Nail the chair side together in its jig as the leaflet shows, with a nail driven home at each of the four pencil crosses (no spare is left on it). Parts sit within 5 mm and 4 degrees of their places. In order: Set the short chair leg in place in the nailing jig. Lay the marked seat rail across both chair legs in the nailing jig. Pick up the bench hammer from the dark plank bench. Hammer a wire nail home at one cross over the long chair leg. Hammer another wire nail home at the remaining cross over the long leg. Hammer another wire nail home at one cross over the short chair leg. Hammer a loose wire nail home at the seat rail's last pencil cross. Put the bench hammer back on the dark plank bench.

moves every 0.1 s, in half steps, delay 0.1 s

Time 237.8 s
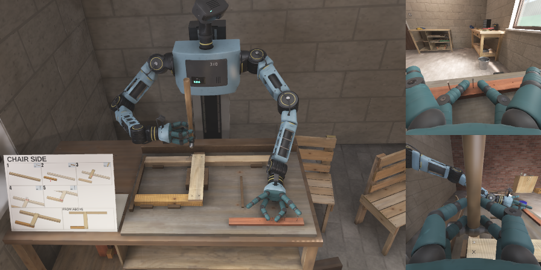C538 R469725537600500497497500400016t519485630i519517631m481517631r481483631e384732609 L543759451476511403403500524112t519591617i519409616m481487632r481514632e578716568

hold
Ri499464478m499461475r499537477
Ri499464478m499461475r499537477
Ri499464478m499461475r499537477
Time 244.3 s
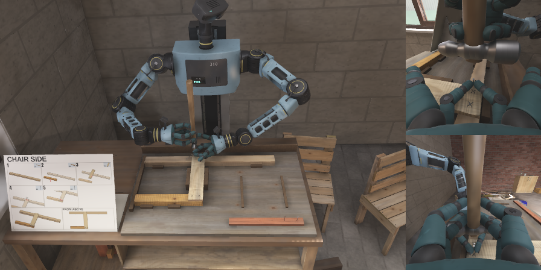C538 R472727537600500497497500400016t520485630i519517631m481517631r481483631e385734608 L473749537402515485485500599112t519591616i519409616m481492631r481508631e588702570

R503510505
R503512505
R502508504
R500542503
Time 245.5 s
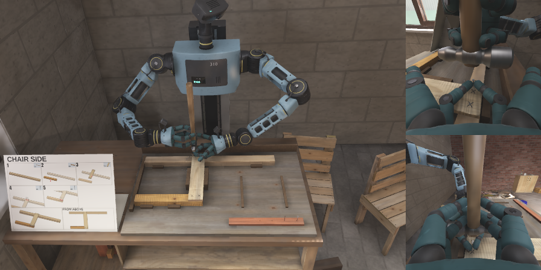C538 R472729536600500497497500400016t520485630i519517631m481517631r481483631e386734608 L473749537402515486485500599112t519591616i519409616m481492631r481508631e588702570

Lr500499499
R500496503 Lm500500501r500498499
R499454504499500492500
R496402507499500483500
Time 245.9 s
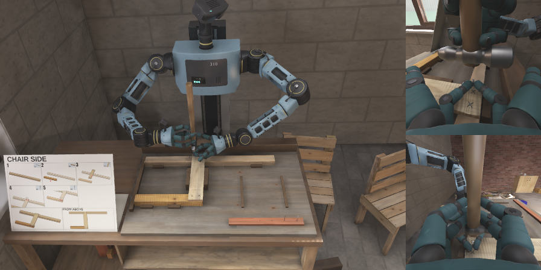C538 R472728536600500497497500400016t520485630i519517631m481517631r481483631e386734608 L473749537402515485485500599112t519591616i519409616m481491631r481508631e588703570

R500490506499500492500 Lm500501500
R509656505501500514500e526532509 Lm500502499r500499500
R507624504501500511500e516522509 Lm500503498r500499501
R497430503499500492500e491486492 Lm500504498r500500501
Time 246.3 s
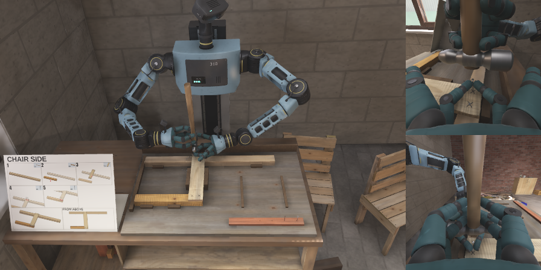C538 R472736537600499497497500400016t519485630i519517631m481517631r481483631e387736609 L473749537402515485485500599112t519591616i519409616m481491631r481508631e588703570

R496422505499500492500e490486494 Lm500504498r500500501
R506590505499500510500e517516502
R506596505502498510500e516520506 Lr500499499
R496418505501498490500e491486492 Lm500501500r500498498
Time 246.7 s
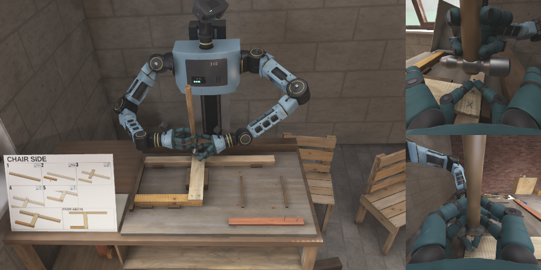C538 R472737537600499497497499400016t520485630i519517631m481517631r481483631e387736609 L473749537402515485485500599112t519591616i519409616m481494630r481509632e588703570

R495424503501500493500e485484495 Lm500499501r500497497
R503580503499500510500e513514500 Lr500499499
R505588507501500511500e513518506 Lm500498501
R496414505499500492500e491486492 Lr500500501
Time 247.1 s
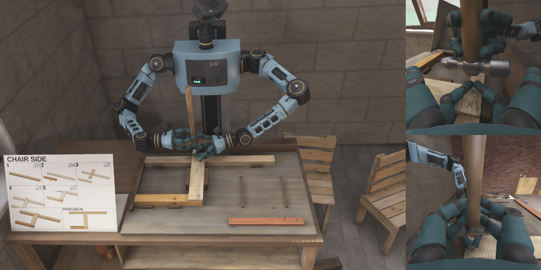C538 R472740536600500497497500400016t520485630i519517631m481517631r481483631e389738610 L473750537402515485485500599112t519591616i519409616m481492631r481507630e588703570

R496410505499500492500e487482494 Lr500501501
R506580505499500510500e516514500
R506590505501500508500e515518505
R496416502501500490500e491486492
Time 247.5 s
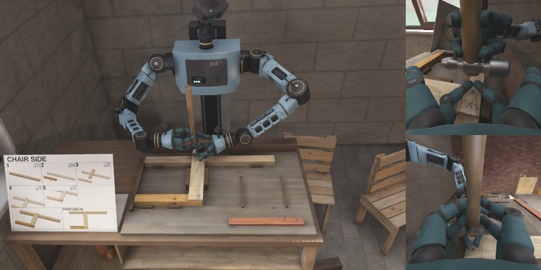C538 R472738537600500497497500400016t520485630i519517631m481517631r481483631e387736609 L473749537402515485485500599112t519591616i519409616m481492631r481508631e588703570

R496410505499500492500e487482494
R506578508499498510500e516514500
R506588508499498510500e515518505
R496416502499500489500e491488492
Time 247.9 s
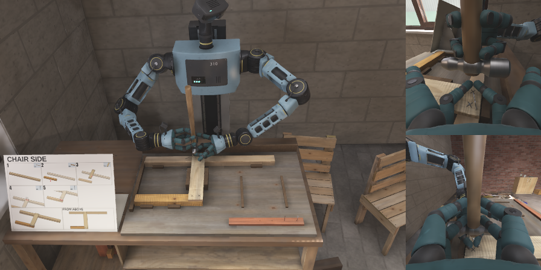C538 R472738537600500497497500400016t520485630i519517631m481517631r481483631e387736609 L473749537402515485485501599112t519591616i519409616m481492631r481508631e588702570

R496412502499500492500e487482494
R506580505499500510500e514514502
R506590505501500511500e515518505
R497416503501500490500e491488492
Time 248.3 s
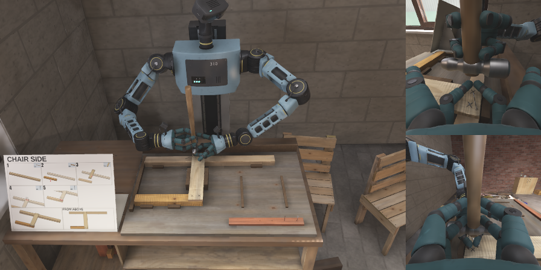C538 R472740537600500497497499400016t520485630i519517631m481517631r481483631e389738609 L473750537402515485485500599112t519591616i519409616m481492631r481507631e588703570

R496412505499500492500t499525487i500463477e487482494
R505578507499500510500e514514502
R505588507499500510500e515518505
R496412502499500489500e491486492
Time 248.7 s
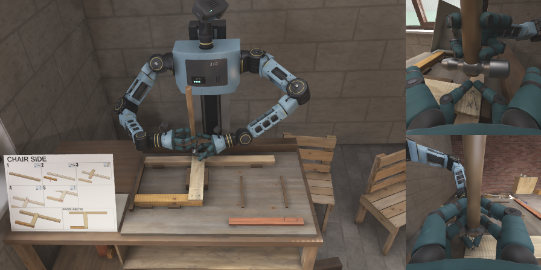C538 R472738537600500497497499400016t519485630i519517631m481517631r481483631e387736609 L473749537402515485485500599112t519591616i519409616m481492631r481508631e588702570

R495344506500500487500
R502424510499498502500
R506518508501498511500
R504534501501500508500
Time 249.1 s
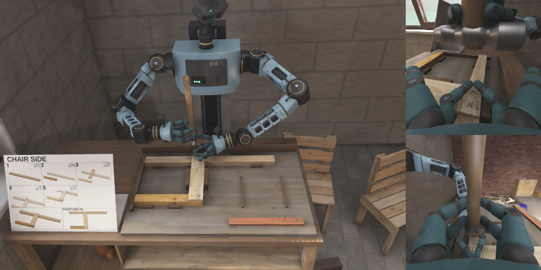C538 R472723537600497497497499400016t519485630i519517631m481517631r481483631e385734608 L473749537402515486485500599112t519591616i519409616m481492631r481508631e588702570

R502514501
hold
hold
hold
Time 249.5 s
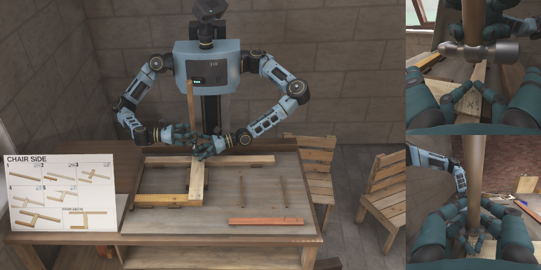C538 R472727537600500497497499400016t519485630i519517631m481517631r481483631e386734609 L473749537402515485485500599112t519591616i519409616m481492631r481508631e588702570

hold
R493494502 L509496502
R482492503 L517490504
R461486506 L530474508
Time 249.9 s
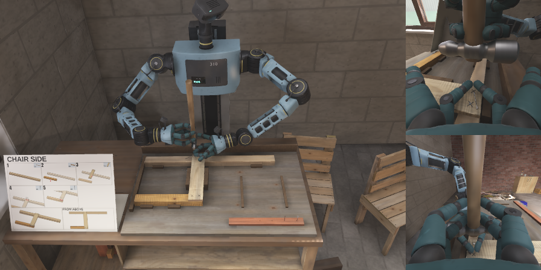C538 R471726537600500497497499400016t519485630i519517631m481517631r481483631e385734609 L474749537402515485485500599112t519591616i519409616m481492631r481508631e589702570

R443482509 L540454508
R420480513500502500500 L542426510
R403482517500504500500e459468539 L540402508
R390484521500506500500e461472548 L530386508
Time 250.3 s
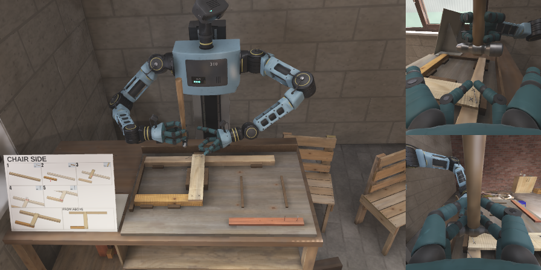C538 R460724538600500496496499400016t519485630i519517631m481517631r481483631e382731612 L480740538402515485485500599112t519591616i519409616m481492631r481508631e594696574

R384486525500506500500e474488552 L520384507
R386488526500506500500e487502549 L509402505
R395490524500506500500e497510540 L506430502
R419492518e498506527 L503462503
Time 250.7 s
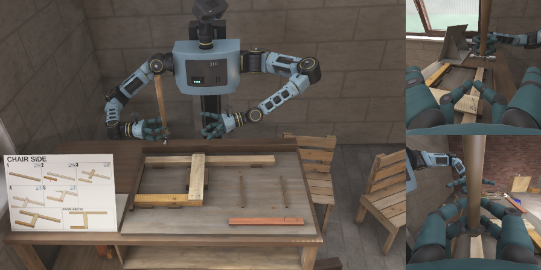C538 R439722542600500492492499400016t519485630i519517631m481517631r481483631e376728621 L484721539402515485485500599112t519591616i519409616m481492631r481508631e600683579

R444494513500502500500e498502514
R472496508 L502496501
hold
hold
